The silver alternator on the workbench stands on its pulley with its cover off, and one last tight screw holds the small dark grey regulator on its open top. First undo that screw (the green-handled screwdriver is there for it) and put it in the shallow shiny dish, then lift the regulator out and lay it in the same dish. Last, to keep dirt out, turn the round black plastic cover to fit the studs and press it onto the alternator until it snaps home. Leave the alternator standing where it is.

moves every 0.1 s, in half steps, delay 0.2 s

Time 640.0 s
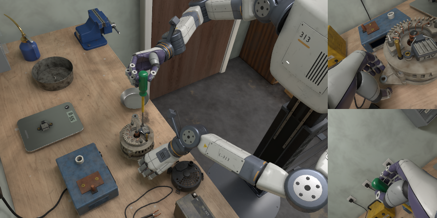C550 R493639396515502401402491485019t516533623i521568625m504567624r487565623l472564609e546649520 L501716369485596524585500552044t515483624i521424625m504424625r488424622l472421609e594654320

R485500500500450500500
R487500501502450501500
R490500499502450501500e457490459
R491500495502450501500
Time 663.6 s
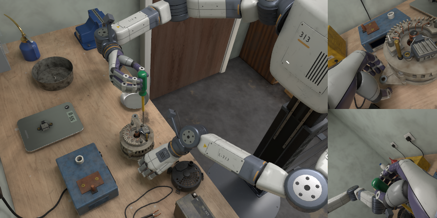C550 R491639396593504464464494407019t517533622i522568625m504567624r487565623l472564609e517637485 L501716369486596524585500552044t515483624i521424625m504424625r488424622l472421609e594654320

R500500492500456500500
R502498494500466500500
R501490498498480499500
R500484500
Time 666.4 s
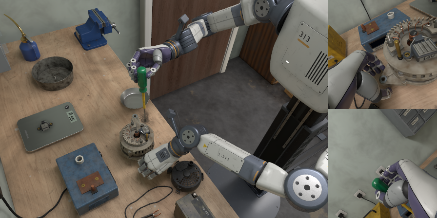C550 R492636396481505402402494519019t516533623i520568625m504566624r487565622l472564609e554671507 L501716369486596524585500552044t515483624i521424625m504424625r488424622l472421609e594654320

R508496488498576501500e549568314
R508494486498574499500e533538329
R509496484500572500500e493506359
R507494483499572502500e462482382
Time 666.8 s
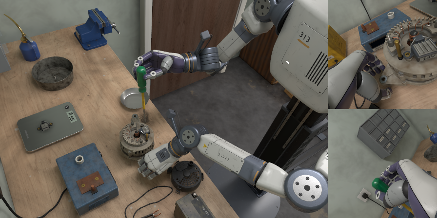C550 R492636396430504428428494570019t516533623i520568625m504566624r487565622l472564609e567693466 L501716369486596524585500552044t515483624i521424625m504424625r488424622l472421609e594654320

R504494485499574504500e462474382
R502492484499574504500e478468376
R503496482499568502500e485466388
R505496481499556502500e469460417
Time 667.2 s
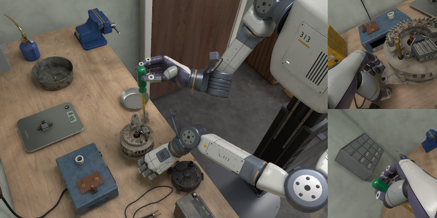C550 R492636396407505464464495593019t516533623i520568625m504566624r487565622l472564609e562690449 L501716369486596524585500552044t515483624i521424625m504424625r488424622l472421609e594654320

R504500487499544502500t498524490i501485496r500497500e466464445
R502504492499532502500e473472463
R499506496500520500500e485482479
R501506496i499486496r501494498
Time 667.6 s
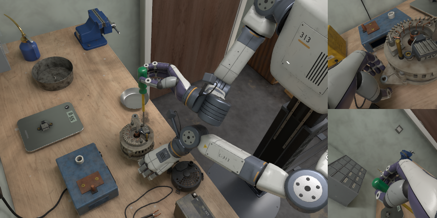C550 R493636395400504507507495600019t515533623i521568625m504567624r487566623l472564609e556683430 L501716369486596524585500552044t515483624i521424625m504424625r488424622l472421609e594654320

hold
hold
hold
Rt501525490r500496499
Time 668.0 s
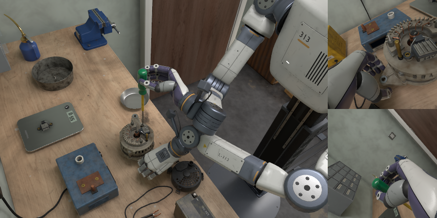C550 R493638394401504513513495599019t515533623i521567625m504567625r487566623l472564609e556682429 L501716369485596524585500552044t515483624i521424625m504424625r488424622l472421609e594654320

hold
R498498499500496500500
R493494502500488500500
R490492506500478500500e510516524
R493490510500466500500e515524542
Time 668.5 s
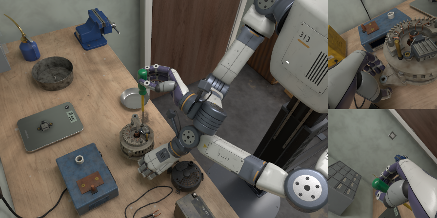C550 R493637394401504512512495599019t515533623i521567625m504567625r486566623l472564609e556682429 L501716369486596524585500552044t515483624i521424625m504424625r488424622l472421609e594654320

R497490512500454500500
R499492512500442500500
R499496512500434500500
R497498510499428502500
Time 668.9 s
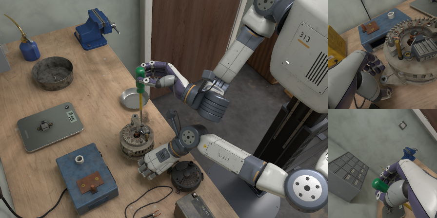C550 R491636395401504486486495599019t515533623i521567625m504567625r486566623l472564609e558687441 L501716369485596524585500552044t515483624i521424625m504424625r488424622l472421609e594653320

R495500509499428502500
R495500509500428500500
R495500509500428500500
R494502507500428500500e475452665
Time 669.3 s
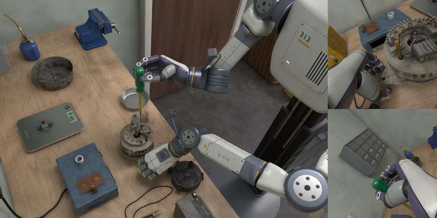C550 R491635395419504441441495581019t515533623i521567625m504567625r486566623l472564609e558689467 L501716369485596524585500552044t515483624i521424625m504424625r488424622l472421609e595654320

R494504507500430500500e469428666
R493506504500438500500t502525489r501495499e471420643
R495506505500448500500
R495508503500462500500
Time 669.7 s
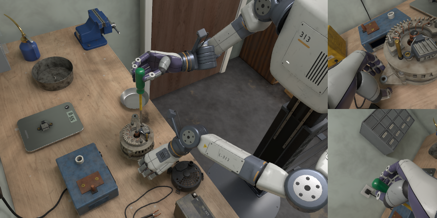C550 R492636395456504410410495544019t515533623i521567625m504567625r486566623l472564609e554678497 L501716369485596524585500552044t515483624i521424625m504424625r488424622l472421609e595654320

R495506503500474500500
R496506501
R496504501
hold
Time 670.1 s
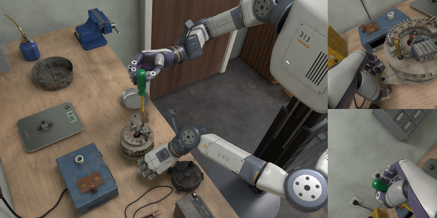C550 R492637395478503403403495522019t516533623i521567625m504567625r487566623l472564609e552670507 L501716369485596524585500552044t515483624i521424625m504424625r488424622l472421609e594654320

hold
hold
R499502504500506500500
R498502508500512500500
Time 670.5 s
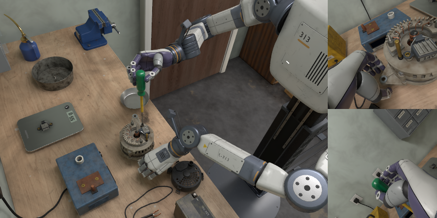C550 R492638395479504402402495521019t516533623i521567625m504567625r487566623l472564609e552669508 L501716369486596524585500552044t515483624i521424625m504424625r488424622l472421609e594654320

R498502506500510500500
R497500503
hold
hold
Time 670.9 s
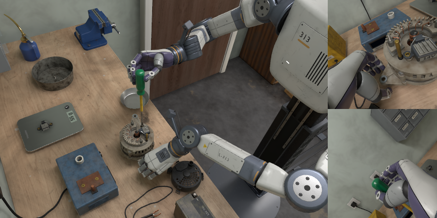C550 R491638396474504404404495526019t516533623i521567625m504567625r487566623l472564609e554671506 L501716369486596524585500552044t515483624i521424625m504424625r488424622l472421609e594654320

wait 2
R500500500
R500502500
R500504500
R500504500
hold
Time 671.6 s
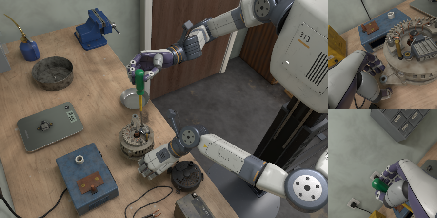C550 R491638396474504404404495526019t516533623i521567625m504567625r487566623l472564609e554672506 L501716369485596524585500552044t515483624i521424625m504424625r488424622l472421609e594654320

hold
R502500501
hold
hold
hold
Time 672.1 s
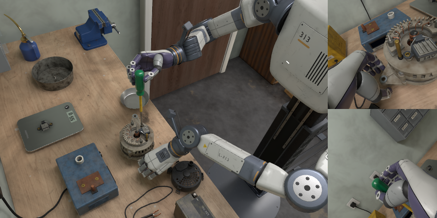C550 R491639396474504404404495526019t516533623i521567625m504567625r487566623l472564609e554672506 L501716369486596524585500552044t515483624i521424625m504424625r488424622l472421609e594654320

R498502499500492500500
R496502499500480500500t502525490
R492504500500466500500e470428554
R492504500500456500500
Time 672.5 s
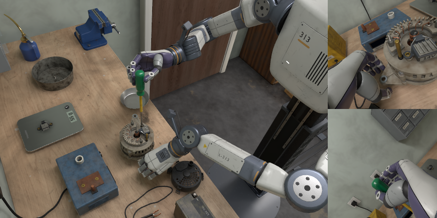C550 R491639396477504403403495523019t516533623i521567625m504567625r487566623l472564609e554671507 L501716369485596524585500552044t515483624i521424625m504424625r488424622l472421609e594654320

R492502500501452498500
R492502498501452498500
R491502495502452499500
R490500497500454500500
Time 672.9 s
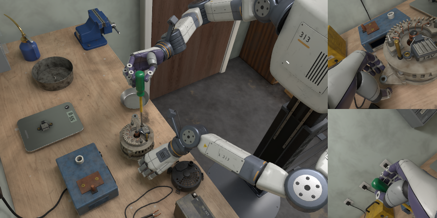C550 R491639395510503401401495490019t516533623i521567625m504567625r487565623l472564609e545650519 L501716369485596524585500552044t515483624i521424625m504424625r488424622l472421609e594654320

R489500501500456500500e454412495
R492502500500456500500
R494502498502452501500
R495500496502452499500
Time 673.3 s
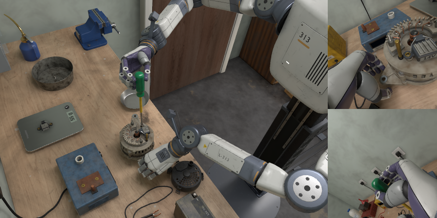C550 R490639395540503408409494460019t516533623i521568625m504567624r487565623l472564609e535633518 L501716369485596524585500552044t515483624i521424625m504424625r488424622l472421609e594654320

R495502495502452499500
R496502493502452501500
R496502493500450500500
R496502493500450500500
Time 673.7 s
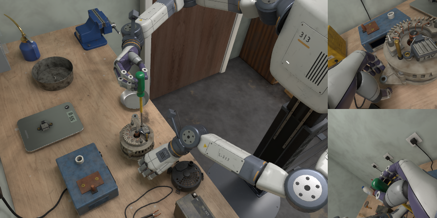C550 R490639395568504426427495432019t516533623i521567625m504567624r487565623l472564609e527632509 L501716369485596524585500552044t515483624i521424625m504424625r488424622l472421609e594654320

R496502493500450500500
R498502491502452501500
R498502491500452500500
R498502491500450500500
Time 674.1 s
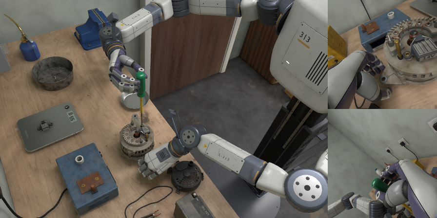C550 R490639394586504450450495414019t516533623i521567625m504567624r487565623l472564609e521634497 L501716369485596524585500552044t515483624i521424625m504424625r488424622l472421609e594654320

R501502490500450500500
R501502490500450500500
R500502492500458500500
R502500494500466500500
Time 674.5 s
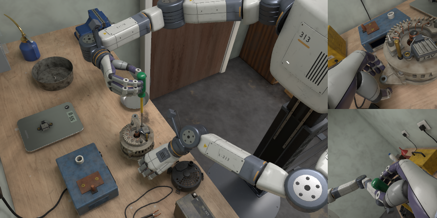C550 R491639394598504481481495402019t516533623i521567625m504567624r487565623l472564609e514634477 L501716369485596524585500552044t515483624i521424625m504424625r488424622l472421609e594654320

R503494497500478500500
R502486501
R497480503499504502500
R495480509499516502500
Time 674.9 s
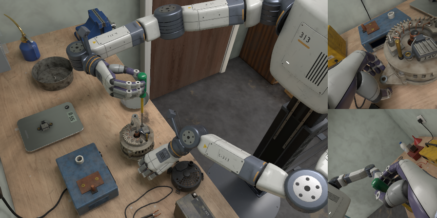C550 R491638394600503501501495400019t516533623i521567625m504567624r487565623l472564609e511632458 L501716369486596524585500552044t515483624i521424625m504424625r488424622l472421609e594654320

R497486512500530500500
R499494510500540500500e514502614
R499498510500554500500e525500636
R501500511498566499500e541498651
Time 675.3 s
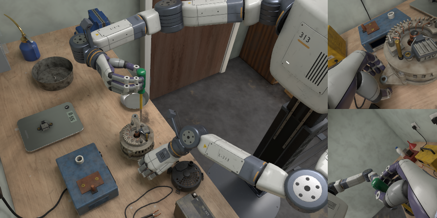C550 R490635394599504484484495401019t516533623i521568625m504566624r487565623l472564609e512632473 L501716369485596524585500552044t515483624i521424625m504424625r488424622l472421609e594654320

R503500513498572499500
R506498514500576500500
R507498512500576500500
R507500510501576498500
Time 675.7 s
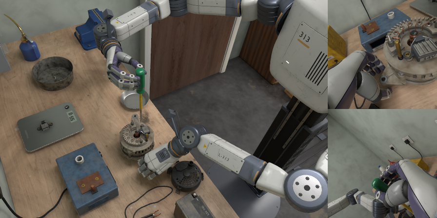C550 R490635395585504447447495415019t516533623i521568625m504566624r487565623l472564609e519631494 L501716369486596524585500552044t515483624i521424625m504424625r488424622l472421609e594654320

R506500508501566498500
R507500506500552500500
R505500504500542500500
R506502502500538500500
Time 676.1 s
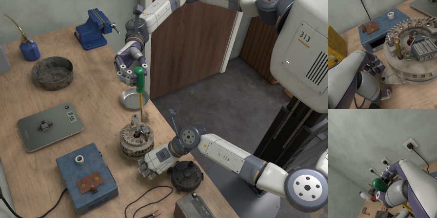C550 R490635395551504414414495449019t516533623i521568625m504566624r487565623l472564609e531628515 L501716369485596524585500552044t515483624i521424625m504424625r488424622l472421609e594654320

R506502500500534500500
R508502500502532501500
R506500502500530500500
R505500504500530500500
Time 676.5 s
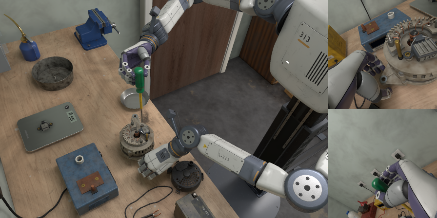C550 R490635395528504404404495472019t516533623i521568625m504566624r487565623l472564609e537632520 L501716369486596524585500552044t515483624i521424625m504424625r488424622l472421609e594654320

R503498503500536500500
R506498500500550500500e548628455
R510498501500564500500
R513498499498572501500e555656383
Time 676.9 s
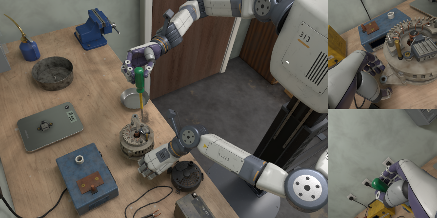C550 R490636396500505400400495500019t516533623i521568625m504566624r487565623l472564609e547655517 L501716369486596524585500552044t515483624i521424625m504424625r488424622l472421609e594654320

R511498497498574501500e548640356
R512496493498574501500e544618334
R511496491499574502500e540590324
R511496489499574502500e537564323
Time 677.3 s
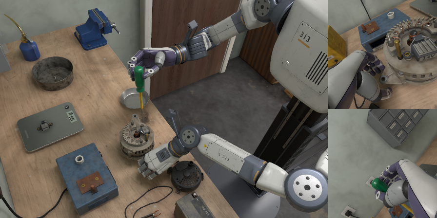C550 R490636397452505412412495548019t516533623i521568625m504566624r487565623l472564609e557682491 L501716369486596524585500552044t515483624i521424625m504424625r488424622l472421609e594654320

R512496487499572502500e523536336
R513496485499572502500e487504359
R511494484499574502500e469484373
R507494483499574504500e475474375
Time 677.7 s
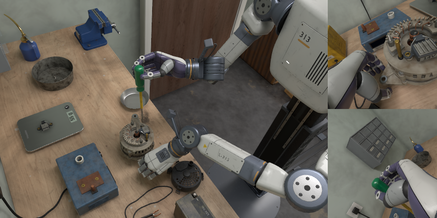C550 R491636397416506446446494584019t516533623i521568625m504566624r487565623l472564609e561691460 L501716369486596524585500552044t515483624i521424625m504424625r488424622l472421609e594654320

R505494483499572502500e487472376
R507496481501564502500e492470394
R507498483501552502500e492470417
R506504487501538502500e491476443
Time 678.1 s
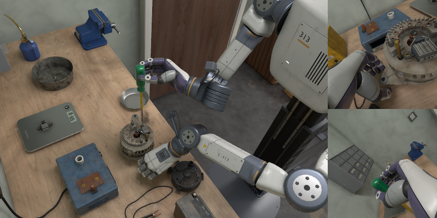C550 R491636397401505487487495599019t516533623i521568625m504566624r487565623l472564609e558687443 L501716369486596524585500552044t515483624i521424625m504424625r488424622l472421609e594654320

R502506492499528502500t500525490i500486496m500492498e484480469
R501506496e487486486
R501504498
hold
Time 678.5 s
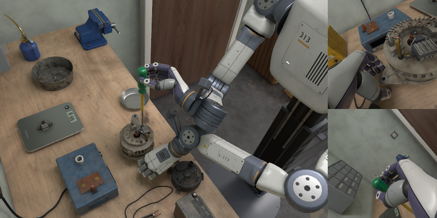C550 R492637395401504512512494599019t516533623i521568625m504566625r487565623l472564609e556683430 L501716369486596524585500552044t515483624i521424625m504424625r488424622l472421609e594654320

hold
R500500500
hold
hold
R501500502500498500500
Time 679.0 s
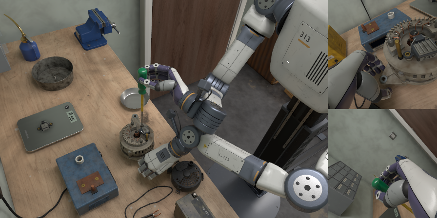C550 R492638395401504513512494599019t516533623i521567625m504566625r487565623l472564609e556682430 L501716369485596524585500552044t515483624i521424625m504424625r488424622l472421609e594654320

R502500507500494500500e512510508
R502502509e514512508
R500502506e509508505
hold
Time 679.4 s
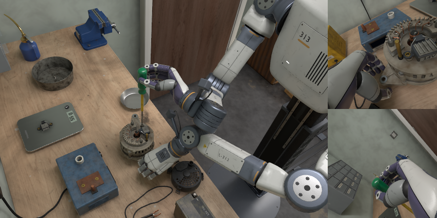C550 R493638396401504510510494599019t516533623i521567625m504566625r487565623l472564609e556683431 L501716369486596524585500552044t515483624i521424625m504424625r488424622l472421609e594654320

R498502499
hold
R498504499
hold
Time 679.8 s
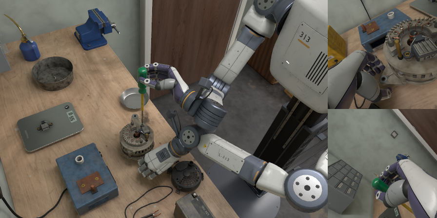C550 R492638396401504510510494599019t516533623i521568625m504566625r487565623l472564609e557684431 L501716369485596524585500552044t515483624i521424625m504424625r488424622l472421609e594654320

hold
R498500499
R498498499
hold
R500498500
hold
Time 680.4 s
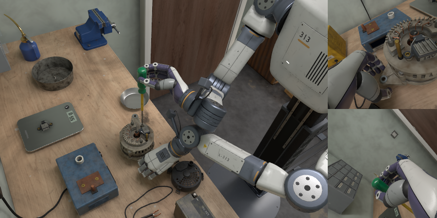C550 R492638396401504510510494599019t516533623i521568625m504566625r487565623l472564609e557684431 L501716369486596524585500552044t515483624i521424625m504424625r488424622l472421609e594654320

hold
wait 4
R500502500
R500504500
R500504500
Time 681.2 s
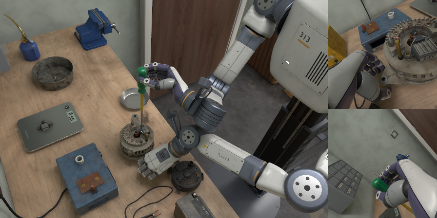C550 R492638396401504510510494599019t516533623i521568625m504566625r487565623l472564609e557684431 L501716369486596524585500552044t515483624i521424625m504424625r488424622l472421609e594654320

R500504500
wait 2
R500500500
R500498500
hold
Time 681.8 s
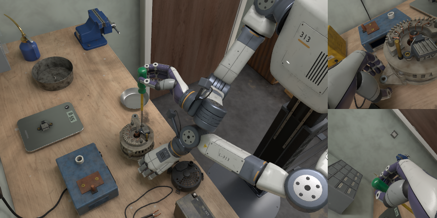C550 R492638396401504510510494599019t516533623i521568625m504566625r487565623l472564609e557684431 L501716369485596524585500552044t515483624i521424625m504424625r488424622l472421609e594654320

R500498500
hold
R500500500
R500504500
hold
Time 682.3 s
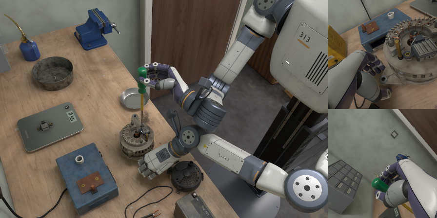C550 R492638396401504510510494599019t516533623i521568625m504566625r487565623l472564609e557684431 L501716369486596524585500552044t515483624i521424625m504424625r488424622l472421609e594654320

R500504500
Rt499525489m501492496
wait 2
R500500500
R500498500
